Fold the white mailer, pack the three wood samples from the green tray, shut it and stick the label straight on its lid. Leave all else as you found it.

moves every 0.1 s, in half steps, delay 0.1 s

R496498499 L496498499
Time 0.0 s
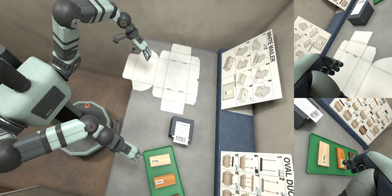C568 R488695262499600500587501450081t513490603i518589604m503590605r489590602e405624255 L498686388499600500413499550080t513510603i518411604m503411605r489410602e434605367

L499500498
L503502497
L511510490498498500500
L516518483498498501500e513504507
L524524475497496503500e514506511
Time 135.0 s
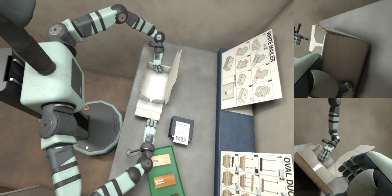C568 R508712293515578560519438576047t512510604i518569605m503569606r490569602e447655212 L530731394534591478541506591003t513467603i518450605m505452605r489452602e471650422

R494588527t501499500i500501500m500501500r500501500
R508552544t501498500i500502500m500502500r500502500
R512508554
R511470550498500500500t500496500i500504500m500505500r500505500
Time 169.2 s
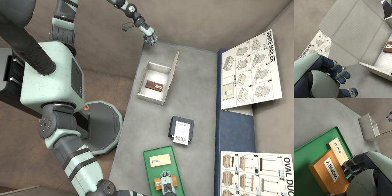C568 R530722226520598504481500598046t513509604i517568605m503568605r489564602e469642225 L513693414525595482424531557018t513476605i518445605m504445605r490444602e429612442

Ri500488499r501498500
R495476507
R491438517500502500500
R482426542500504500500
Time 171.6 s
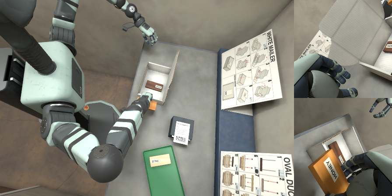C568 R508706329520598495522501598046t513509604i517568605m503568605r490563602e478614257 L513693414525595482424531557018t513476605i518445605m504445605r490444602e429612442

R529500602500508500500
R531502600500506500500e530516598
R534504598502506498500
R535518590502504498500
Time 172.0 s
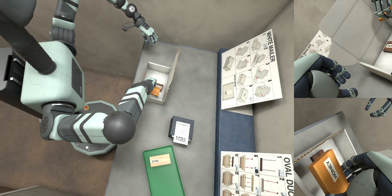C568 R514707350519598494527501596046t513509604i517568605m503568605r490563602e484616278 L513693415525595482424531557018t513476605i518445605m504445605r490444602e428612442

R533544574
R525572548500502500500
R513594520
R504584503
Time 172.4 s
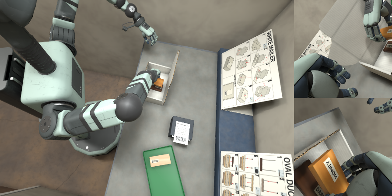C568 R521718365519598494529501596046t513509604i517568605m503568605r490563602e489628291 L513693415525595482424531556018t513476605i518445605m504445605r490444602e428612442

R501552496
R498522498
R496514497
R498512498
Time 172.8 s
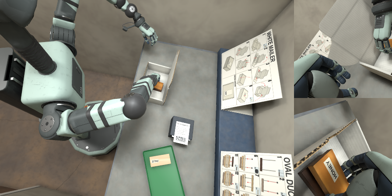C568 R521728365519598494529500596046t513509604i517568605m503568605r490563602e491633293 L513693414525595482424531557018t513476605i518445605m504445605r490444602e428612442

hold
Rt500511499i500494499m500496499r500499500
Rt500501500i500501500m500501500r500500501
Rt500499500r500501500
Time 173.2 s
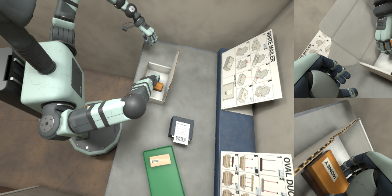C568 R521729365520598494529500596048t513508605i518569605m503569605r490563602e491634293 L513693415525595482424531557018t513476605i518445605m504445605r490444602e428612442

Ri500501500m500501500
Rm500501500r500502500
Rt500499500i500501500m500501500r500503501
Rt500495500i500505500m500505500r500507501
Rt500493500i500509500m500507500r500512501
